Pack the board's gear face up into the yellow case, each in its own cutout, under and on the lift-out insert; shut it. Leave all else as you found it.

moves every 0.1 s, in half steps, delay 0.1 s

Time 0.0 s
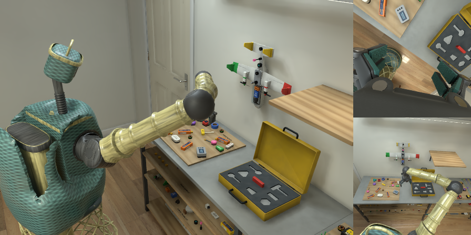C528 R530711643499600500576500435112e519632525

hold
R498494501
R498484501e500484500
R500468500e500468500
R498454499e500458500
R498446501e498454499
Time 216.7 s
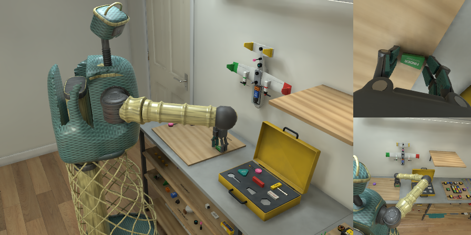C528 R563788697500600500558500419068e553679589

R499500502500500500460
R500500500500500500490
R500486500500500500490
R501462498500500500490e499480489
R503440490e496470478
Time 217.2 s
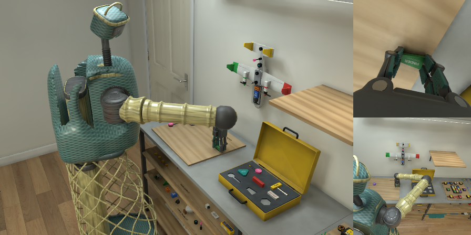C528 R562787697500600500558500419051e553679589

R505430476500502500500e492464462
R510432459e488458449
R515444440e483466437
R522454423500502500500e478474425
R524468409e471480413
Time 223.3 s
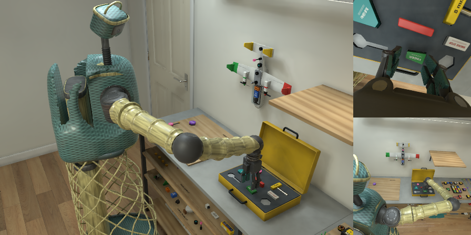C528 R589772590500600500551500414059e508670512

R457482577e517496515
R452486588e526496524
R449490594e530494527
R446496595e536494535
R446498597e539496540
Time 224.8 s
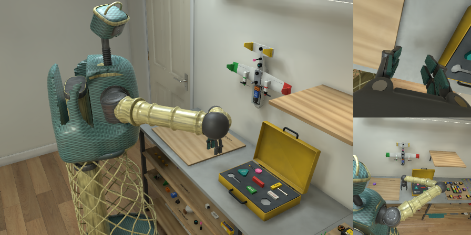C528 R549767662500600500550500414059e539667550

R446500595e539508590
R446498595e536506593
R447498597e533508597
R446500597e529506602
R446500597e525510603
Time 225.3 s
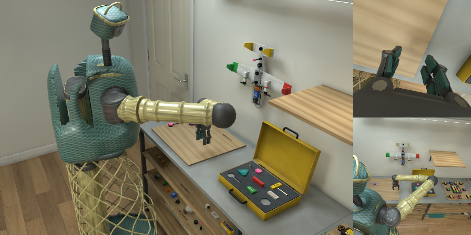C528 R534767688500600500551500414059e549669576

R446500595e519508607
R446500595e515508608
R447498597e509510607
R446500597e505512607
R446500595e501514606
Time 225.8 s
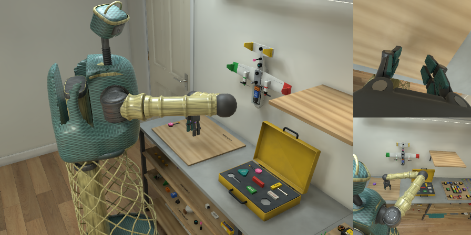C528 R520767714500600500551500414059e554670605

R446496595e495510605
R444502594e491518604
R444502594e487520604
R448498595502502499500e481510603
R444504594e477516602
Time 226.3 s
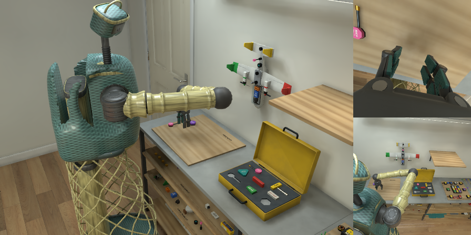C528 R505766739500600499551500414059e553674635

R449498594e474508599
R452500588e470510591
R455504579e471512579
R459508570e470514570
R467508559e472518561
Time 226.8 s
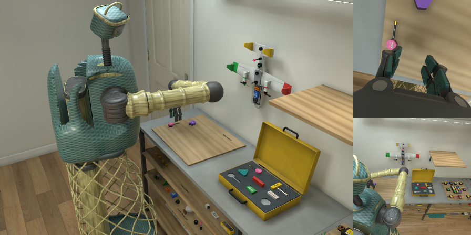C528 R491767764500600500550500413059e545677661

R473510551
R477518537
R484512529
R489516518
R493518510e492518512
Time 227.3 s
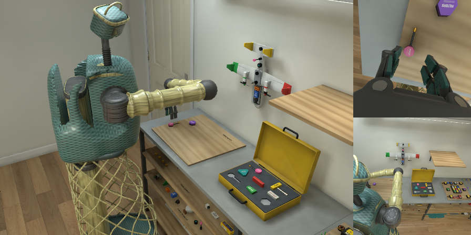C528 R485770776500600500550500413059e539680674

R498512506
hold
hold
hold
hold
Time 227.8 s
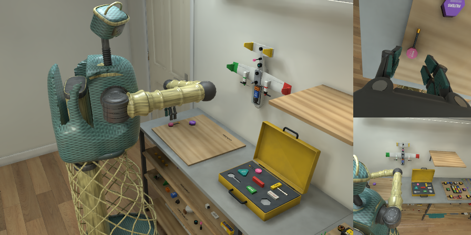C528 R484773778500600500550500413059e538683675

hold
R502500499
hold
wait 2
R498522501500500500492
R498544501500498500500e493526509
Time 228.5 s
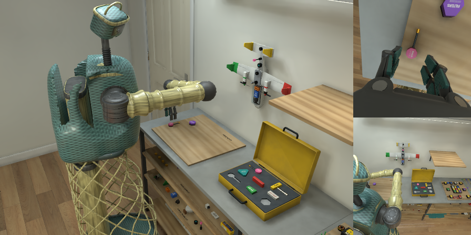C528 R484773778500600500550500413059e538683675

R498556501e495534505
R499552502e495532503
R498542499
R498528499
R498516499
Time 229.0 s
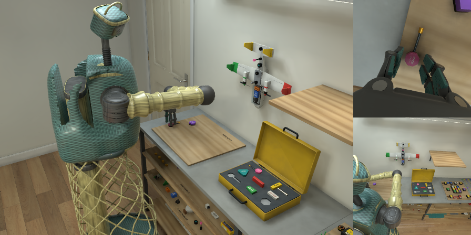C528 R484785778500600500551500414051e536690677

hold
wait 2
R500498500500500500460
R500500500500500500460
R500500500500500500460
hold
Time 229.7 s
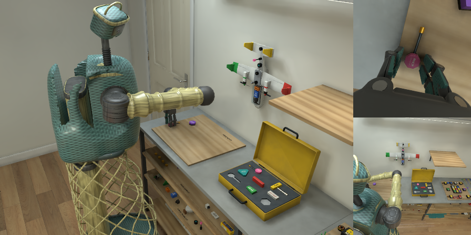C528 R483788778500600500551500414051e536691677

hold
hold
R500500500500500500462
hold
R500486500
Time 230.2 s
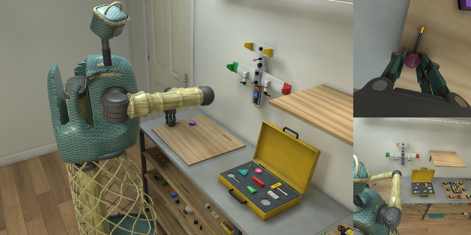C528 R483788778500600500551500414034e536691677

R501464498e506484493
R505444491500504500500e513470483
R512432480500508500500e518464474
R520430466500514500500e524460461
R527440449499518502500e529460448
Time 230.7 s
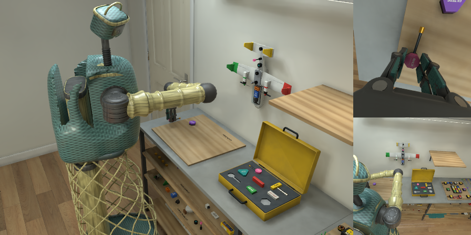C528 R485775775500600501547500412034e539685674

R535454435499522502500e532466432
R543464421498524501500e536474417
R550474412498526499500e536476408
R550492406498526499500e534488404
R553494407500528500500e529486398
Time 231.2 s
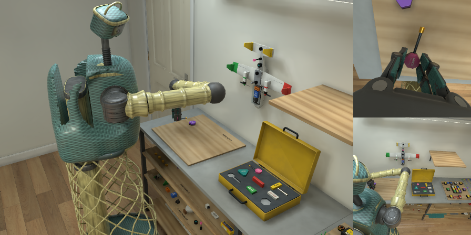C528 R496765755500600501527500404034e548676654

R553498407499528502500e526488395
R551500406498526501500e519490397
R552500405498526499500e515486396
R552502405498528499500e510494393
R554496405500528500500e506490391
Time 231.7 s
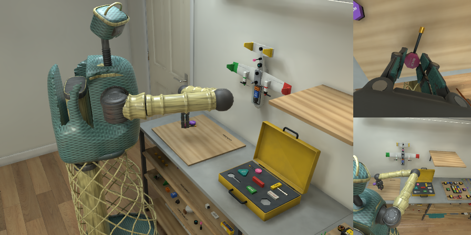C528 R510764729500600501501501400034e554673625

R552502405498526501500e501492394
R551498406498526499500e496488397
R550504406498528499500e491496393
R551500406500528500500e485492392
R554500405500526500500e480494395
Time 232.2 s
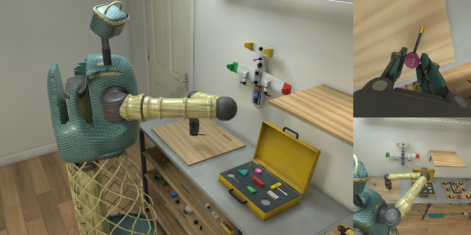C528 R524765704500600500476500403034e553671595

R552498405498526499500e476494393
R551500406498528499500e471500396
R551502406498528499500e467502397
R551498406500526500500e463496404
R551500406500526500500e460496408
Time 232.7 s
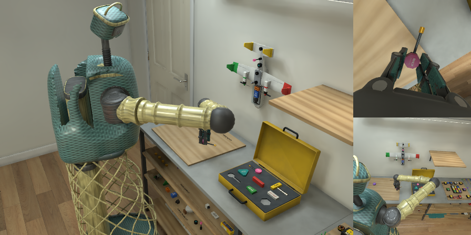C528 R539764678500600500452500412034e546671566

R551500406498528499500e457498409
R550500406498528499500e455498417
R551500406498526499500e453498418
R552500405500526500500e450498421
R551500406500526500500e450500428
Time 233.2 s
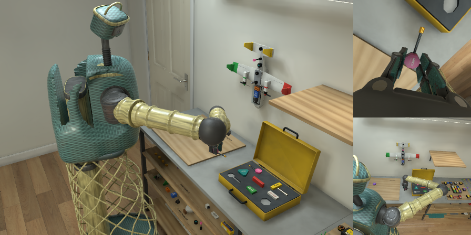C528 R553765652500600500432500427034e534670542

R548500412498526499500e455498439
R544504419498524499500e460506451
R541504428498520499500e464502457
R534508437498518499500e470504467
R527510447498514499500e477504473
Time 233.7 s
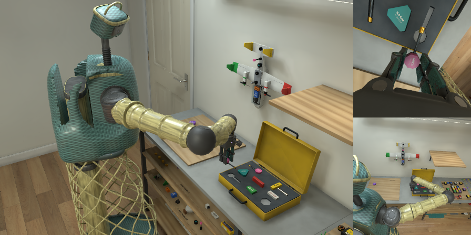C528 R565765630499600500417500444034e522671526

R522512458500508500500
R519512468501506498500
R510520478
R508516486
R504512493
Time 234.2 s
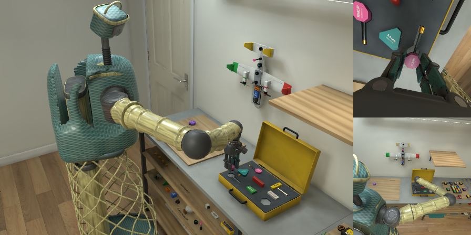C528 R570769621500600500414500449034e517672520

R501506498
hold
hold
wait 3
R497498503
hold
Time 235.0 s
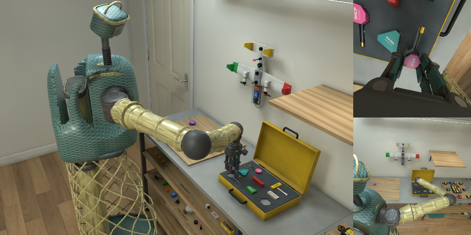C528 R571771620500600500414500449034e517672520

hold
hold
R501510498
R499518498
R498522499
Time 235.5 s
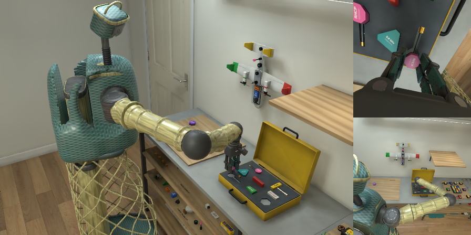C528 R570772620500600500414500449034e517673520

R500522500
R500524500e505514505
R498522501e503518503
R498516501
R500510500
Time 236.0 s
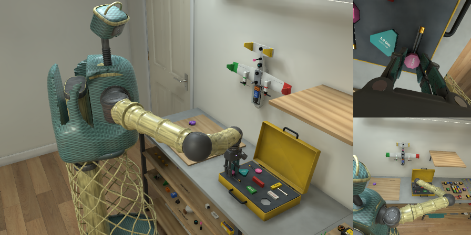C528 R570778620500600500414500449034e518676521

R500506500
hold
hold
R499500502500500500510
R499500502500500500508
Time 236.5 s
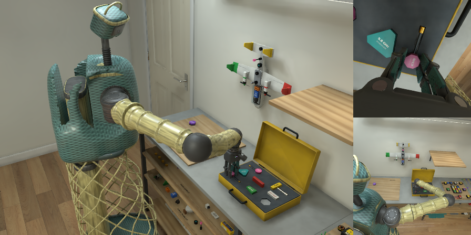C528 R570779620500600500414500449034e518676521

hold
hold
R500494500
R499478502
R498462506
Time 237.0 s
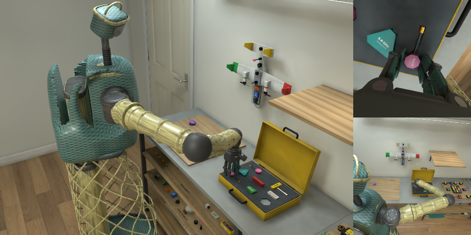C528 R570779620500600500414500449042e518676521

R496460515
R490466528499498502500
R486472548499494502500e521494522
R483478566500488500500e533494536
R477482583500482500500e544494552
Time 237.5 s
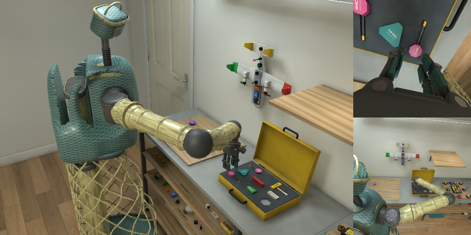C528 R568770627500600500415500447042e522672525

R473484596500478500500e550490560
R467496603500476500500e554500574
R470494606500476500500e555494578
R470498606500476500500e552500579
R469498608500476500500e551504585
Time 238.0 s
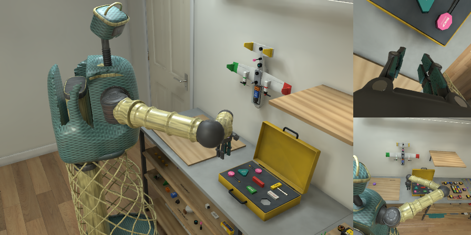C528 R561767651500600500427500432042e533671541

R468500607500476500500e548504588
R469498608502474501500e544500594
R469500608502474501500e540500592
R470500606502476501500e536502600
R470500606500476500500e532504599
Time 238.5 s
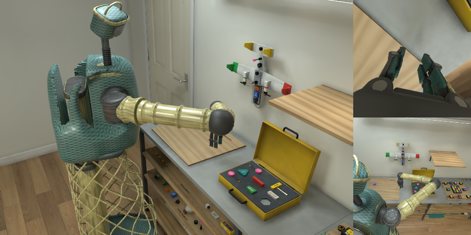C528 R552767682500600500447500415042e548671571

R468500605500476500500e527512601
R468498607502476499500e522508598
R468500605502476499500e518506599
R470498606500476500500e514508604
R470498606500474500500e510506605
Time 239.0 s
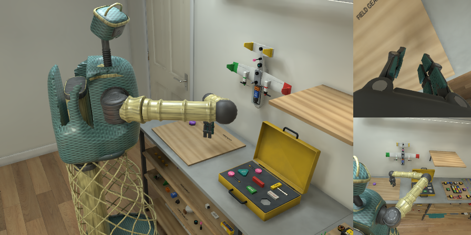C528 R545767708500600500465500406042e553673594

R468500605500474500500e506508604
R468500605502476501500e502508602
R469502603502476499500e496512601
R471500604501476498500e492514602
R470496606500476500500e488506602
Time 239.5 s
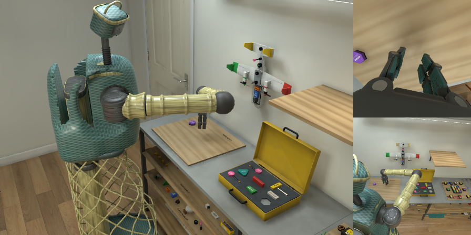C528 R536767736500600500488500401042e554675623

R468500605502476501500
R469500601502476499500
R471502596501476498500
R475504587501480498500
R478508577502482501500
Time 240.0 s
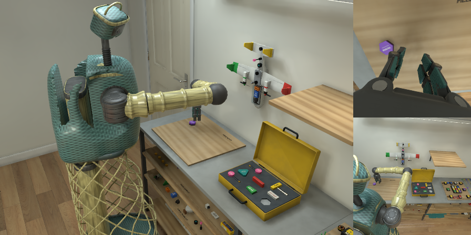C528 R528767764500600499511499401042e549676651

R482510563502486501500
R485510552502490499500
R488512542501492498500e485548531
R491514533
R492520521
